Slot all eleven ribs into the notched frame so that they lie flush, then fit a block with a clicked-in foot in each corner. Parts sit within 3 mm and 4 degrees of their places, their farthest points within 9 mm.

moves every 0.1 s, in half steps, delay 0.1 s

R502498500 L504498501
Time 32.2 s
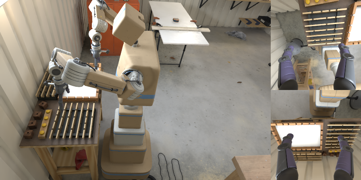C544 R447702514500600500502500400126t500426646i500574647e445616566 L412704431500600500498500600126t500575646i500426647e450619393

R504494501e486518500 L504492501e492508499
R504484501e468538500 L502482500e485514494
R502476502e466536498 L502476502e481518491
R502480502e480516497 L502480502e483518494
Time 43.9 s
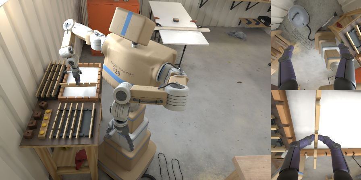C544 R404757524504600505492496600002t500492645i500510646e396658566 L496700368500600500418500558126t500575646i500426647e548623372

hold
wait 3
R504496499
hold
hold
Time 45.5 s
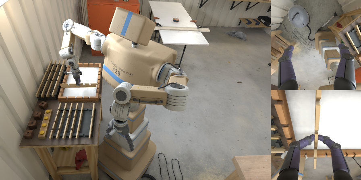C544 R405759524504600505492495600002t500492645i500510646e395658565 L496700368500600500418500558126t500575646i500426647e548623372

R494514499t500528482i500457467e488498486
R500520500497500506500e488500484
R506530499496500512500
R506524503
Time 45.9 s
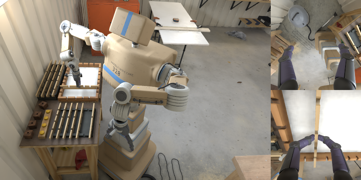C544 R405764524502600505491495599002t500492645i500510645e392658560 L496700368500600500418500558126t500575646i500426647e548623372

R504510502
hold
hold
R504512501t500530481i500455465
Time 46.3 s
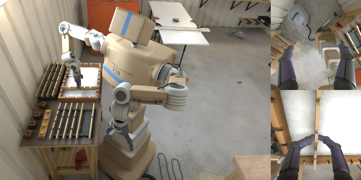C544 R405767524500600505491495599002t500492645i500510645e391658559 L495700368500600500418500558126t500575646i500426647e548623372

R502526500t500531479i500454462
R502528502
R504522502
R502514502
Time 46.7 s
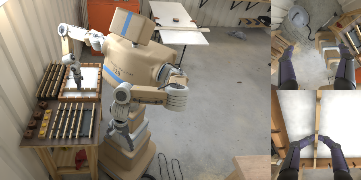C544 R405771524500600505491495599001t500492644i500510645e389660556 L496700368500600500418500558126t500575646i500426647e548623372

R502516502t500531479i500454464
hold
hold
R501504504t500524486i500462476
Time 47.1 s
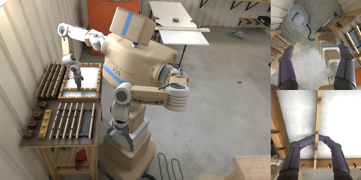C544 R405771524499600505491495599001t500493643i500511645e389660556 L496701368500600500418500558126t500575646i500426647e548623372

R501494504t500508496i500485494
R502484502498500500500t500499500i500501500
R502474498496502499500t500498500i500503500
R497458477494514501500t500497499i500504499
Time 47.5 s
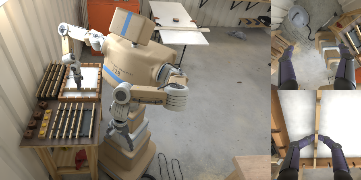C544 R405769524500600504491496600006t500490645i500512646e390659557 L495700368500600500418500558126t500575646i500426647e548623372

R490452452494528501500t500491500i500507500
R479466427496544499500t500491501i500507500
R470486405498554500500t500493502i500505501
R469498397500558500500
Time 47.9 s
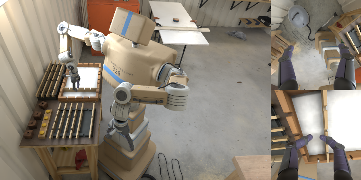C544 R401762512500600500516500599021t500482645i500520646e389658556 L496700368500600500418500558126t500575646i500426647e548623372

R471498397500560500500t500498501
R471498397500562502500
R471498397500562502500
R471498397500560502500
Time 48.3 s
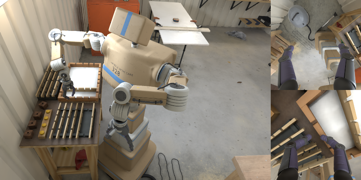C544 R394762490500600500557500582025t500480646i500521647e380662535 L496700368500600500418500558126t500575646i500426647e548623372

R471498399500560500500
R471498399500560500500
R471498397500560502500
R472498402500558502500
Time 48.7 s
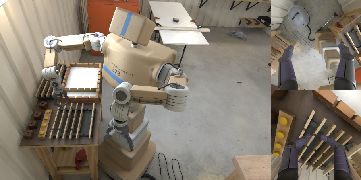C544 R386763465501600501589499545025t500479646i500521647e379665510 L496700368500600500418500558126t500575646i500426647e548623372

R472498404498556502500
R476506420498548502500
R484514439500536502500
R492518467500522502500
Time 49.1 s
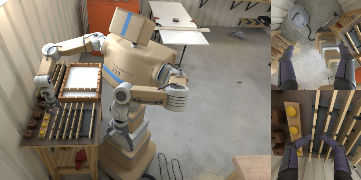C544 R380765447501600501599499511025t500479646i500521647e383669494 L496700368500600500418500558126t500575646i500426647e548623372

R498516488
R500510500
hold
R502498502
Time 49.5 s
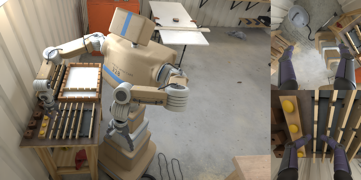C544 R379767445500600500600500507025t500479646i500521647e384670492 L496700368500600500418500558126t500575646i500426647e548623372

hold
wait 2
R500510502t500505500i500495500
R498524502
R500526502t500505500i500495500
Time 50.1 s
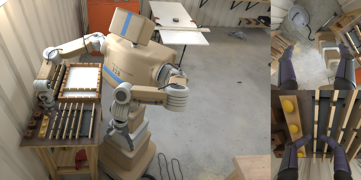C544 R379768445500600500600500507023t500480646i500520647e384671491 L496700368500600500418500558126t500575646i500426647e548623372

R502518502t500505500i500495500
Rt500505500i500495500
R504500502t500505500i500495500
Rt500505500i500495500
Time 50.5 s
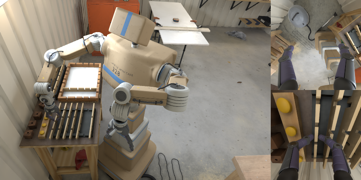C544 R379773445500600500600500507008t500488646i500513647e385674490 L496700368500600500418500558126t500575646i500426647e548623372

Rt500501500i500498500
Rt500512494i500482491
R502494502t500523486i500466479
R502484500t500531479i500457467
